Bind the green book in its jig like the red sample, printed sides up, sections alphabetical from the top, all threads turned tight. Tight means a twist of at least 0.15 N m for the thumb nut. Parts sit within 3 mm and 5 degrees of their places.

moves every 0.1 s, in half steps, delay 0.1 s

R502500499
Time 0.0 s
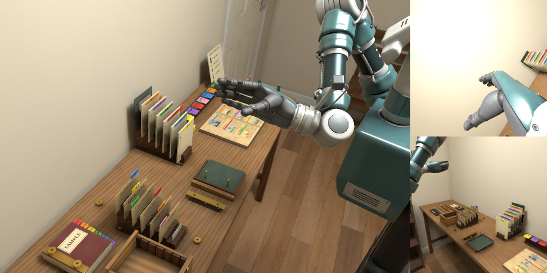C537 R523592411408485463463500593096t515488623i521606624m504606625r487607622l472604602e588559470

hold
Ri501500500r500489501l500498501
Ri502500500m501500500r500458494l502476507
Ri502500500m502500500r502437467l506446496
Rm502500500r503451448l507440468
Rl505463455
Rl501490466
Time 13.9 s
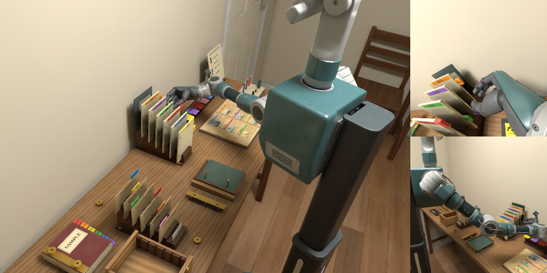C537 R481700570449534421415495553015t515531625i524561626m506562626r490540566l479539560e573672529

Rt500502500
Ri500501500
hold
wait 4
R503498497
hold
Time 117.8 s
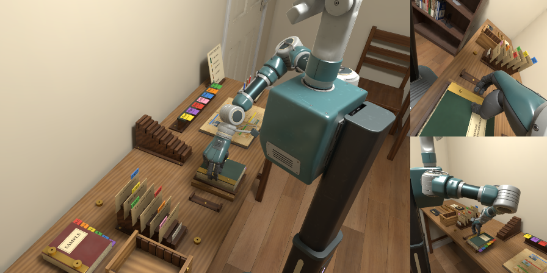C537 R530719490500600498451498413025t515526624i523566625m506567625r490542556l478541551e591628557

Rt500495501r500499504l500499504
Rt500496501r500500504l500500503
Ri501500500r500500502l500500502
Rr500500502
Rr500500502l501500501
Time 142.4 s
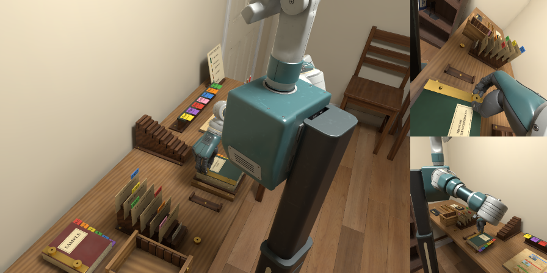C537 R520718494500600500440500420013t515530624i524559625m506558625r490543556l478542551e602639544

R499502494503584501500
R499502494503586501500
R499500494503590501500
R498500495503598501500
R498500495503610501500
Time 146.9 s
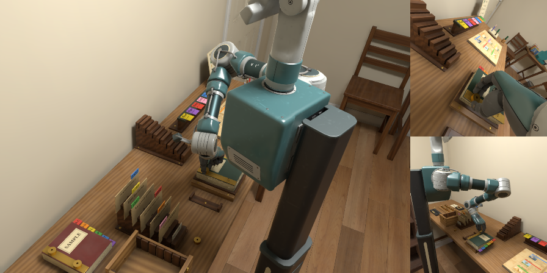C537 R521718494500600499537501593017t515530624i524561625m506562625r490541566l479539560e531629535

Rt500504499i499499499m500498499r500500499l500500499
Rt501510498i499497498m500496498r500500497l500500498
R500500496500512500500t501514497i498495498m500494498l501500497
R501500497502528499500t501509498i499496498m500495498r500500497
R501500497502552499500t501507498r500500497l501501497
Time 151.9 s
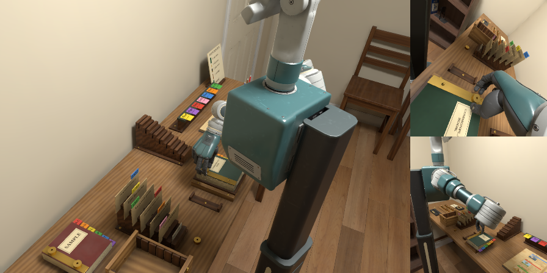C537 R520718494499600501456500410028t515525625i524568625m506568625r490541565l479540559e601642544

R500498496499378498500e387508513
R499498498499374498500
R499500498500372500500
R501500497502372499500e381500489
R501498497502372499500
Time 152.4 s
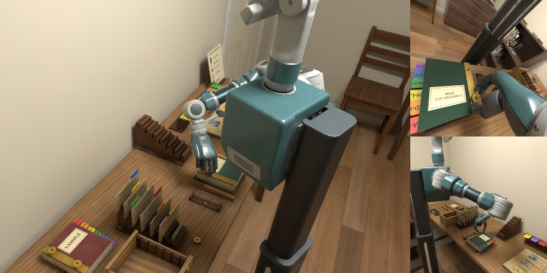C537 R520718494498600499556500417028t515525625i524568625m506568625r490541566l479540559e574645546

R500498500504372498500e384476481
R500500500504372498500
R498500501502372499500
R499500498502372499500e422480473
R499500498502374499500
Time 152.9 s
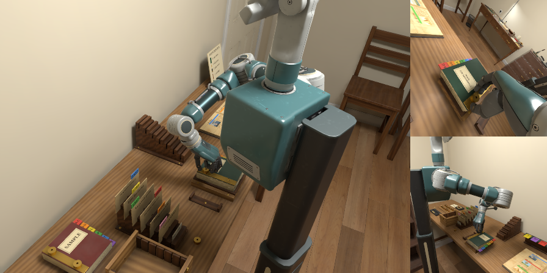C537 R520718494499600499600501502028t515525625i524568625m506568625r490541566l479540559e549641541

R499498498502376499500t500504500m500498500e435460476
R498500496502390499500t500506500i500497501m500495500
R498500496502408499500t500506500m500495500
R501502497500438500500t500505500i500496500m500495500
R501500497500462500500t500505500i500494500m500495500
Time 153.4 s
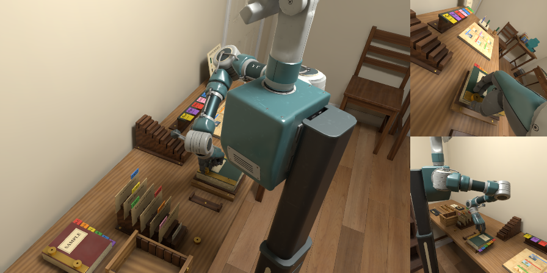C537 R520718494500600500547500588019t515530625i524565626m506564625r490541566l479540559e534633536

R501500497500482500500t499500500i500494500m500495500
Ri500494500m500500499
Rt499506498i499498499m500498499
Rt500513496i499497498m500496498r500500499l500500499
Rt501517495i498495498m500493498r500500497l500500497
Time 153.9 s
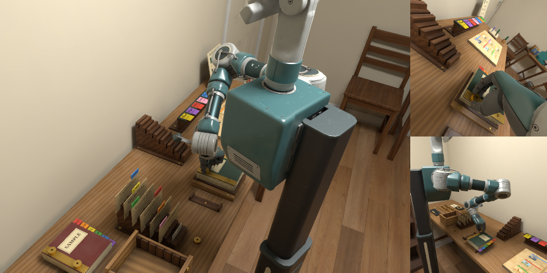C537 R521718494500600499536501593015t516530625i524561626m506561625r490541566l479540559e533631535

Rt501514496m500494498
R500500500502502499500r500500497l501500498
R500500500502514499500i499493498r500500497l501501498
R500500500500530500500l501501498
R502500499500556500500t501515496m499493497r500500497l500500498
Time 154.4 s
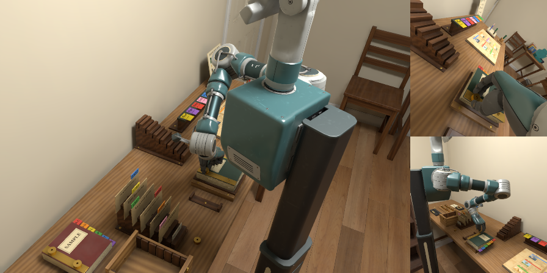C537 R520718494500600500542500591014t516532625i524560625m507561625r490541561l479540555e532631535

R502500499500578500500t501513497i499495499m499494498l500500498
R503500497500600500500t501514496r500501497l500500498
R505500496501616502500t501516495i499495498m500493497l500501498e551528521
R505500496501624502500t502517495i499494498m500492497r500501498l500501498
R504500494500626500500r500501498
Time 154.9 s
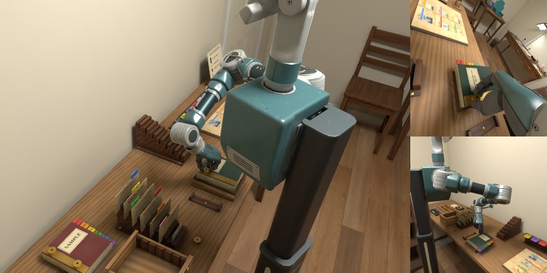C537 R521718494499600500594500534014t515532625i524560625m506561626r490541558l478541552e541637538

R502500495498626501500e580516528
R502500495498626501500r500501499
R501500493501626502500
R501502493501626502500e609508520
R499502494501626502500
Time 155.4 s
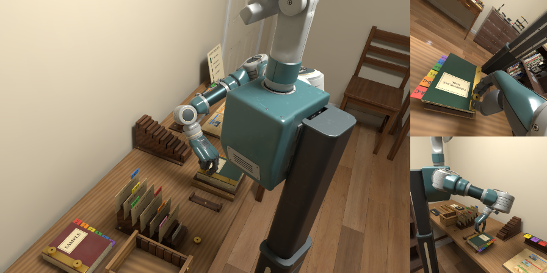C537 R521718494500600500573500431013t516532625i524560626m507561626r490542556l478541551e562642545

R499502492499626503500
R497502493501626502500e621494501
R497502493501624502500e614486496
R496502495501616502500e601486490
R496500495500604504500
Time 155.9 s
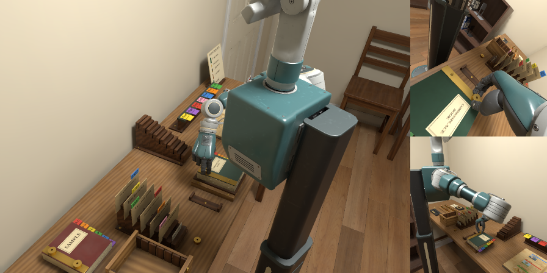C537 R521718494501600501472501404013t516531625i524559625m507560625r490542556l478541551e590641547

R495500493500596504500e586516473
R495500493501590502500e584542458
R495500493501586502500e574550454
R496502495503584501500e558546457
R496502495503586503500
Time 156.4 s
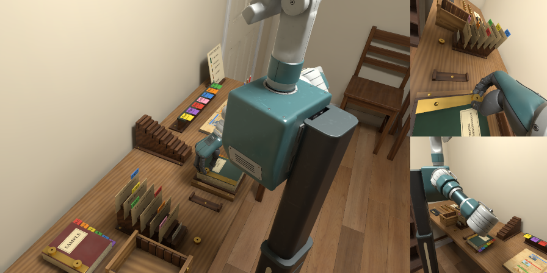C537 R521718494500600499411500454013t516531625i524559625m507560625r490542556l478541551e611646539

R496500495503590503500
R494500496503598503500
R495500498503612501500
R495500498503614501500e479604428
R495500498503602501500
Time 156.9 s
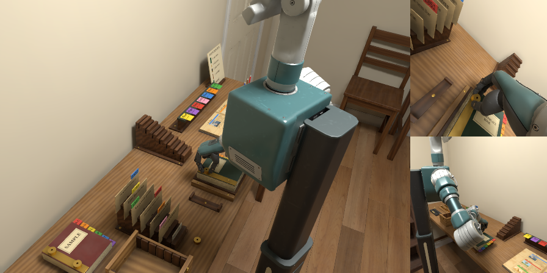C537 R521718494500600499407501536013t515531625i524559625m507560625r490542556l478541551e617662527

R497498497503576501500t502509497i500498499m500496498
R497498497503550501500t501500500i500501500m500499500
R497500497503526501500t501499500m500501500
Rt501498500i500502500m500501500
R499500498502494499500t500498500i500503500m500502500
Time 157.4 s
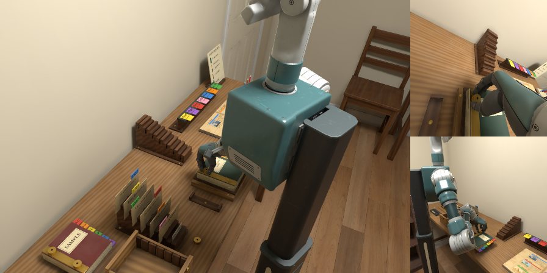C537 R520718494499600500436500576016t515529625i524559625m507562626r490542556l478541551e610679514

R499498498502478499500t500498500i500503500m500503500
R499498498502454499500t500495499i500507500m500506499r500500503l500500502
R501498497500432500500t500496499r500499504l500499503
R501498497500410500500t500498500m500503500r500498507l501498506e534402572
R500496496500394500500i500502500
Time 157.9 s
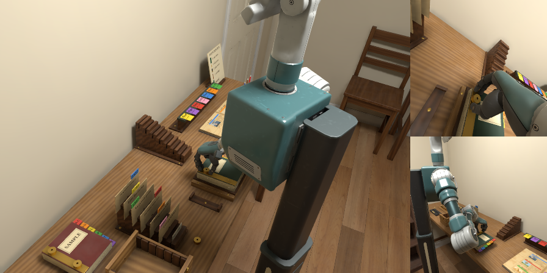C537 R520718494500600500417500556027t515525624i524566625m507568625r490542558l478541553e614672520

R501496497500390500500r500500504l500500503
R501498497498398501500r500500502l500500502
R499498498498406501500r500500502l500500502
R499498498498410501500
R497496499498412501500
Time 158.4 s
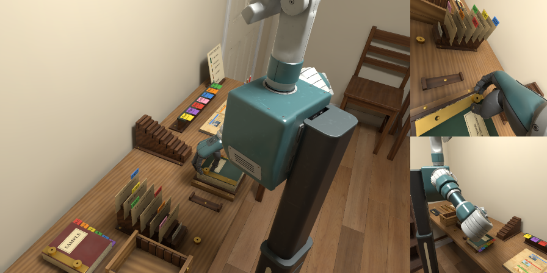C537 R521718494500600501404501472029t515525625i524568625m507569625r490541565l479540559e615650535

R499498498498412501500e443462538
R498498496498408501500r500500501
R499498498500402500500
R500498496499394498500
R500500496499388498500
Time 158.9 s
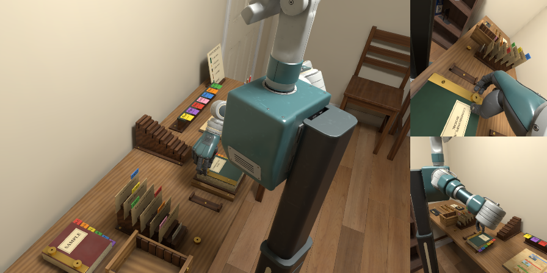C537 R520718494499600501460500409029t515525625i524568625m507568625r490541566l479540559e601643544

R500500496499384498500
R499498498499382498500
R499498498499380498500e385502498
R499498498502382499500
R499500498502382499500e390488489
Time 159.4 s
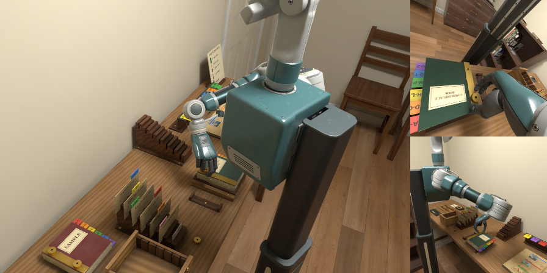C537 R520718494499600499547500412029t515525625i524568625m507568625r490541566l479540559e575646545

R502500499502382499500e395482485
R500500500502382499500
R500498500502382499500
R499500498502382499500e424480477
R499500498502384499500t500504499i500499500m500498500e418454477
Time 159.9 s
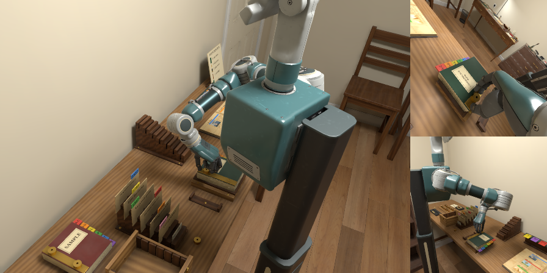C537 R520718494499600499600501504029t515525625i524568625m507568625r490541566l479540559e551643541

R497500497502394499500t500507499i500496500m500495500
R497500499502410499500t500506500i500496500m500495500e449464483
R501502497500436500500t500504500i500496500m500495500
R501500497500460500500t500503500i500496500m499500500
R501500497500480500500t500499500i500496500
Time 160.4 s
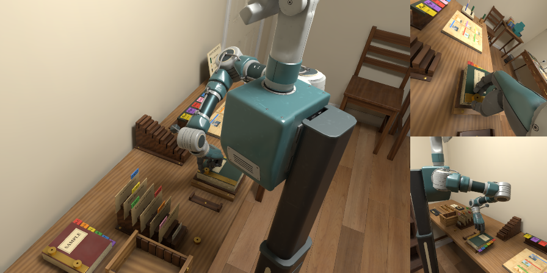C537 R520719494500600499569501572018t515531625i524564625m507563626r490541566l479540559e536634537

Ri500495500m500501500
Ri500495500
Ri500495500
Rt500505499i499499499m500498499r500500499
R498500496500504500500t501510497i499498498m500496498r500500497l500500498
R498500496502514499500t501512497i499496498m500495498l501500497
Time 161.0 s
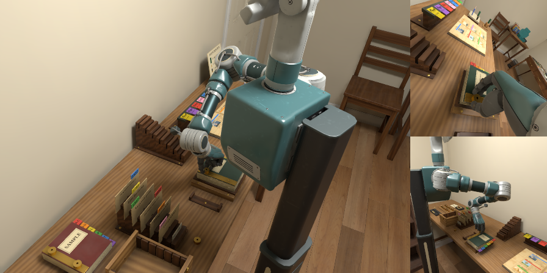C537 R521719494500600499565501576016t515530625i524559626m506564625r490541566l479540559e535634536

R500500496502528499500t501511497m500495498r500500497
R501500497500542500500t501513496i499493498m499494498r500500497l501501498
R501500497501558502500t501515495i498492497m499492497l500500498
R503500497501576502500r500500497l500500498
R503500497500588500500l500500498
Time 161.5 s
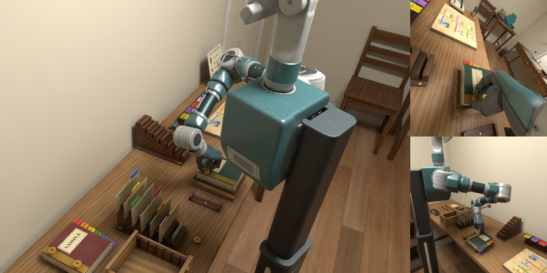C537 R520719494500600500580500560013t515533624i524559625m506563625r491541562l479540556e538636538

R503500497498594501500t502517495i498491497m500491497r499500497l500501498
R502500495500596500500t502519493i498490496m500490496l500501498e558512522
R504500494501598502500r500501498l500501498
R501500493501598502500t502520493r500501498
R501500493499596503500t502522492i498489496m499490496l500501499e577508521
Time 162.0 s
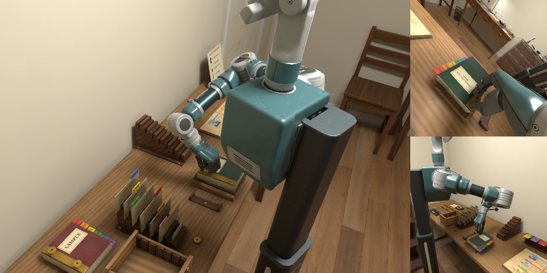C537 R521719495500600501597500478012t515533624i524558625m507562625r490541558l478541552e552640543

R501500493498596501500r500501499
R501500493498596501500r500502499
R500500491501596502500e593502512
R500500491501596502500e593496507
R499500492501596502500e593494503
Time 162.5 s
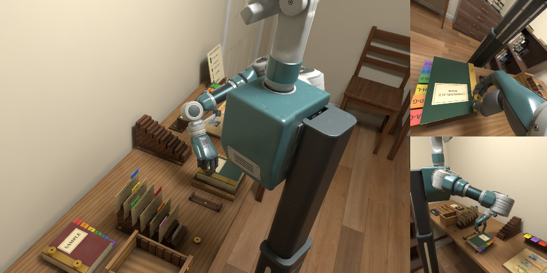C537 R521719494500600500548500412011t516533624i524557625m506561624r490543556l478542551e573642547

R499500492499596503500e593494498
R497500493501596502500e592492495
R497500493501598502500e590490491
R497500493501596502500t501523491i498491497
R496500491502592504500e582510477
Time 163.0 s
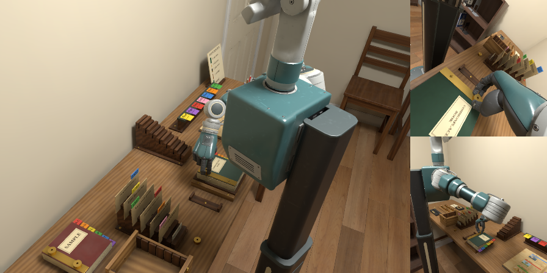C537 R521718494501600500467501406011t515533624i524557624m506561624r490543556l478542551e594640546

R494500492501588502500e580534464
R495500493501586502500e576548455
R495500493501584502500e563546455
R496500495502574504500t505524491i498493497e546538460
R494500496503562503500
